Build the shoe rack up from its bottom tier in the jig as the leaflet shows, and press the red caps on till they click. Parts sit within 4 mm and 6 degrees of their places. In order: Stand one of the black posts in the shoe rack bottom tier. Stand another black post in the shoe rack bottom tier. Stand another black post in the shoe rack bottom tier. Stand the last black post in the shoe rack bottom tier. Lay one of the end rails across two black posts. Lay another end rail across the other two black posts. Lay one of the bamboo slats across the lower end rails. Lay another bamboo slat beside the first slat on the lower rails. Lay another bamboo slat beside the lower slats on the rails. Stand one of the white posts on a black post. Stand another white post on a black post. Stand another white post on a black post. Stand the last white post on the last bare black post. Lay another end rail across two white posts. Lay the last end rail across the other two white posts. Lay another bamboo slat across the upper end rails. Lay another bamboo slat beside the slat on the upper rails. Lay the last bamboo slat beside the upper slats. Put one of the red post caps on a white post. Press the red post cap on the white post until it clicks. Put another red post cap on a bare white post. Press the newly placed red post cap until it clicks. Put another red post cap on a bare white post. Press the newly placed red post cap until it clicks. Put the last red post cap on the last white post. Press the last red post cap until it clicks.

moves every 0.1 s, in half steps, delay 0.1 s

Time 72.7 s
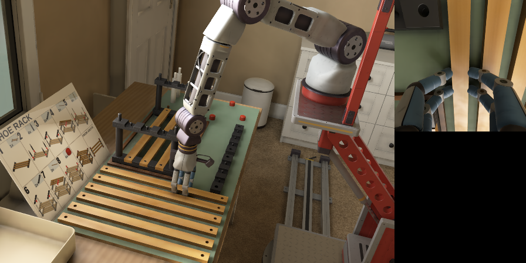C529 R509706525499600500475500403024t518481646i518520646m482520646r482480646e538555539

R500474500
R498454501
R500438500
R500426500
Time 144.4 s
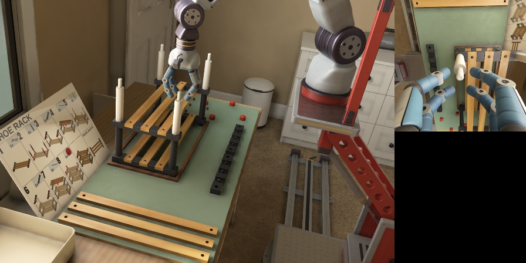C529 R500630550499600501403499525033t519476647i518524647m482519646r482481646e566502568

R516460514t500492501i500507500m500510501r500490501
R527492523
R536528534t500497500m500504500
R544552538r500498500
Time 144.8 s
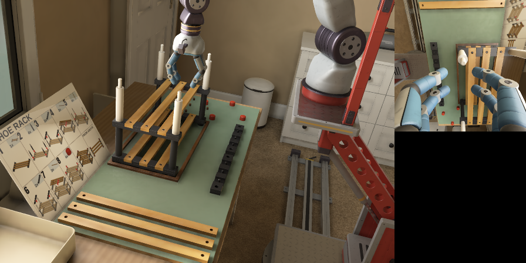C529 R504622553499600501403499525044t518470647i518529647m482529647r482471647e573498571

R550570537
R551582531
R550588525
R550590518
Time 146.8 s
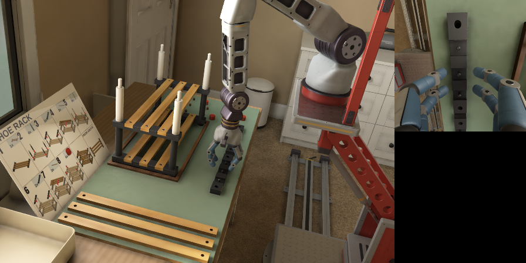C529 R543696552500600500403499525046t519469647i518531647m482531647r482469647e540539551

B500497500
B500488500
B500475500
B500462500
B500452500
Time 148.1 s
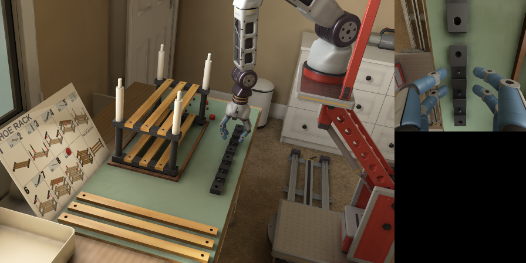C529 R557696605500600500403499525046t518469647i518531647m482531647r482469647e554539603

B500476500
B500489500
hold
hold
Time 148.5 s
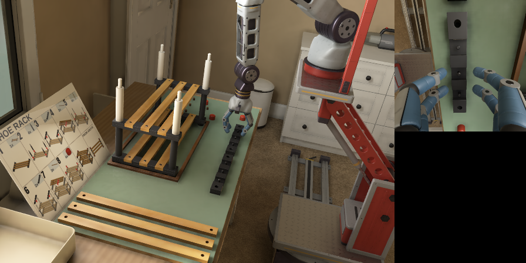C529 R560696616499600500403499525046t519469647i518531647m482531647r482469647e556539614

hold
hold
hold
R503508501
R504520500
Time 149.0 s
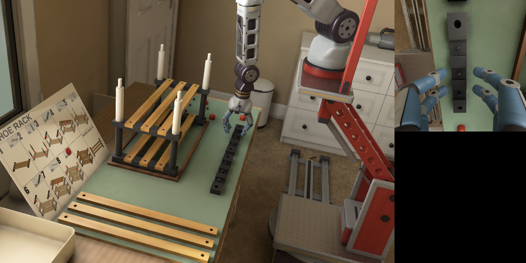C529 R560696615500600500403499525046t518469647i518531647m482531647r482469647e556539614

R504536500
R503544501t500502500i500498500m500498500r500502500
R501538502t500505500i500495500m500494500r500505500
R500526500t500505500r500505500
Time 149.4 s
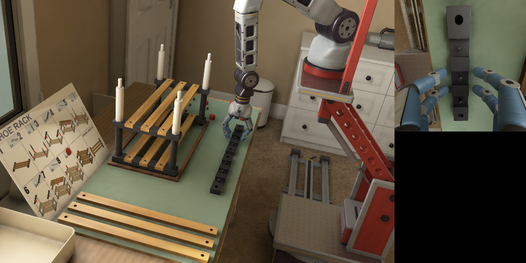C529 R561703615500600500403500525045t519470647i518530647m482530647r482470647e554546612

R500514500t500505500i500495500m500494500r500505500
Rt500505500i500495500m500494500r500505500
Rt500505500i500495500m500499500r500505500
Rt500504499i500494499m500493498r500506499
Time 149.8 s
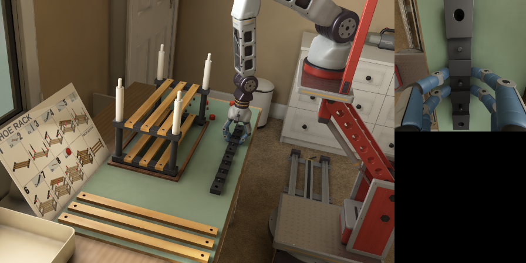C529 R561706615499600500403499525033t519476647i518525647m482525647r482475647e552550612

Rt500511496i500484494m500482494r500516494
Rt500518493i500473489m500472488r500526489
Rt500519492i500472488m500471487r500528488
Rm500471488
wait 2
R499498498m500472488
hold
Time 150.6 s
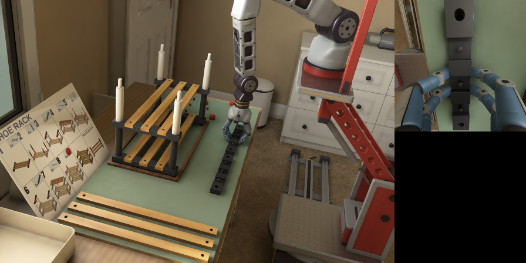C529 R561706615500600500403500525030t519477646i518523646m482523646r482477646e552550612

hold
hold
R500488500
R500474500
R500452500
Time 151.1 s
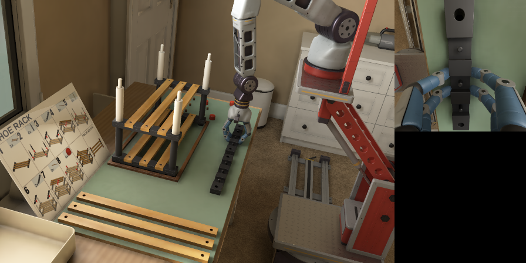C529 R561705615500600500403500525030t519477646i518523646m482523646r482477646e553549612

R500434500500496500500
R500422500500488500500
R499418498500484500500
R500416500500478500500
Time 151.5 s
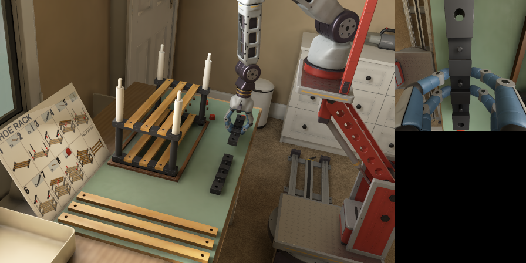C529 R561692615499600500402499521030t519477646i518523646m482523646r482477646e558536614

R500416500499474498500
R499416498499472498500
R499416498500472500500
R500416500500470500500
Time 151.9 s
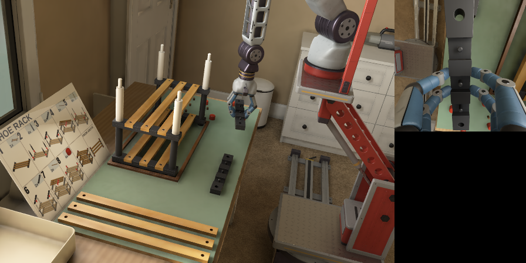C529 R561674615500600500400500503030t519477646i518523646m482523646r482477646e570518619

R499418503502470499500
R495418503502470499500
R492416503500472500500
R491416504500472500500
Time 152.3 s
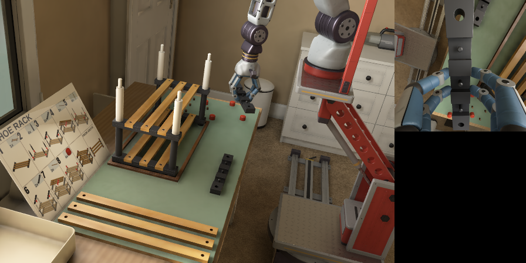C529 R560656616499600500402499481030t519477646i518523646m482523646r482477646e584503625

R487416506500470500500
R481418507500470500500
R476418511500470500500
R467418514502468499500
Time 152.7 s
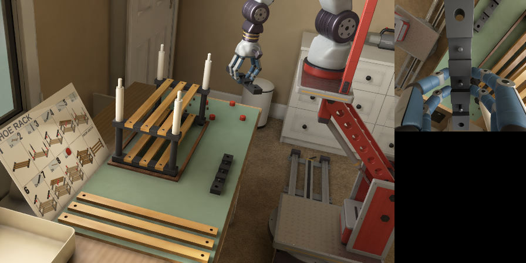C529 R558638617499600500408499460030t519477646i518523646m482523646r482477646e600492632

R456418521500466500500
R444426527500464500500
R432438535500464500500
R420460542502464499500
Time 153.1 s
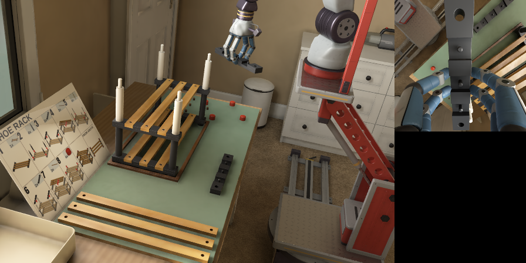C529 R549621621499600500421499438030t519477646i518523646m482523646r482477646e609488639

R414478548500464500500
R411494550500464500500
R410502553501464502500
R412506555501464502500
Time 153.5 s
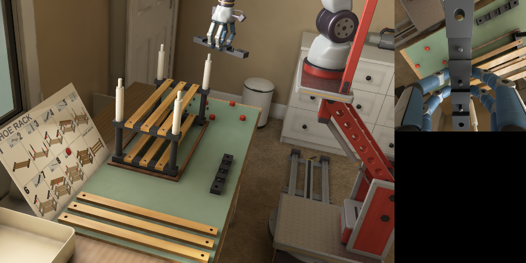C529 R531615631499600500441499419030t519477646i518523646m482523646r482477646e601490642

R413508556501464502500
R415510557501468502500
R419512555501472502500
R434514545500482500500
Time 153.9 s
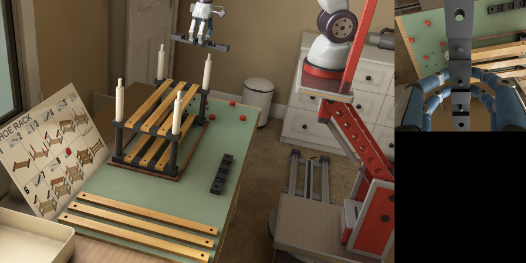C529 R512617643499600500463500407030t519477646i518523646m482523646r482477646e588497646

R452518533500490500500
R476520518501496502500
R490522507
R498514501
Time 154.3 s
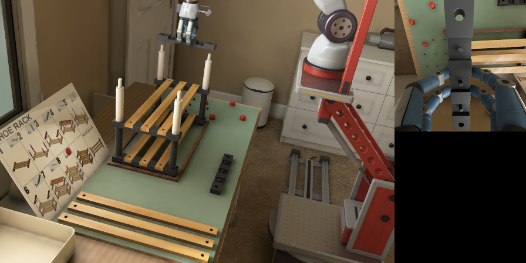C529 R501620651499600500473500404030t519477646i518523646m482523646r482477646e579504650

hold
hold
hold
hold
R500504500502496499500
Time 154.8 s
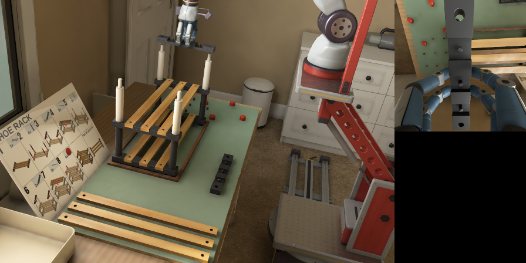C529 R501622651499600500473500404030t519477646i518523646m482523646r482477646e578504650

R499508503502494499500
R499510503502496499500
R501510502
R500510500
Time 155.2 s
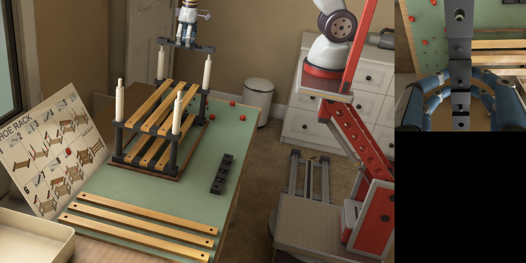C529 R501624651499600501475501403030t519477646i518523646m482523646r482477646e577505650

R500510500
R500512500
R500512500
R500510500
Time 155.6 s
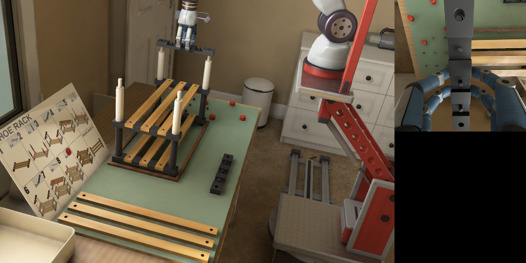C529 R501626651499600502475501403030t519477646i518523646m482523646r482477646e576506649

R500510500
R500512500
R500512500
R502510499
